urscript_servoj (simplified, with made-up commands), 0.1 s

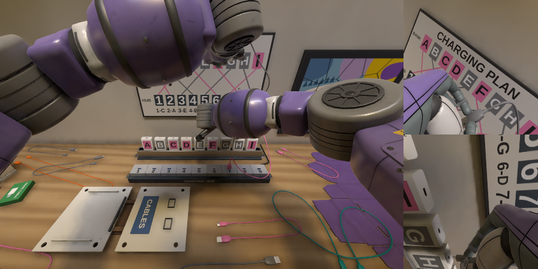R joints 132 9 -118 66 46 -84 52, 706 -156 132, 9 -76 -65, 99 1 12, 0, tips 15 37 124, 16 53 126, 6 45 63, -10 42 56. L joints 138 12 -79 90 38 -85 148, 652 -88 402, 67 -61 -42, -67 -74 0, 4, tips 17 -33 106, 18 -59 107, 7 -45 63, -10 -43 56. Torso joints 341. Base. Head 0 33. Camera 200 0 441, 84 0 -54, 0 -100 0
right: servoj([2.3037, 0.1591, -2.0569, 1.1584, 0.8038, -1.4726, 0.9063])
right: rq_move(255)
right: set_thumb([0.015, 0.037, 0.124])
right: set_index([0.016, 0.053, 0.126])
right: set_middle([0.006, 0.045, 0.063])
right: set_ring([-0.010, 0.042, 0.056])
left: servoj([2.4079, 0.2074, -1.3741, 1.5763, 0.6550, -1.4823, 2.5796])
left: rq_move(245)
left: set_thumb([0.017, -0.033, 0.106])
left: set_index([0.018, -0.059, 0.107])
left: set_middle([0.007, -0.045, 0.063])
left: set_ring([-0.010, -0.043, 0.056])
set_torso([0.341])
set_base([0.000, 0.000, 0.0000])
set_head([-0.0012, 0.5714])

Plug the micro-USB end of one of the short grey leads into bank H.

right: servoj([2.2991, 0.1570, -2.0572, 1.1536, 0.8014, -1.4709, 0.9082])
right: set_thumb([0.017, 0.050, 0.120])
right: set_index([0.018, 0.041, 0.122])
left: servoj([2.4026, 0.2079, -1.3762, 1.5737, 0.6493, -1.4772, 2.5802])
left: rq_move(255)
left: set_thumb([0.018, -0.041, 0.103])
left: set_index([0.020, -0.051, 0.102])
set_base([0.000, 0.000, -0.0001])
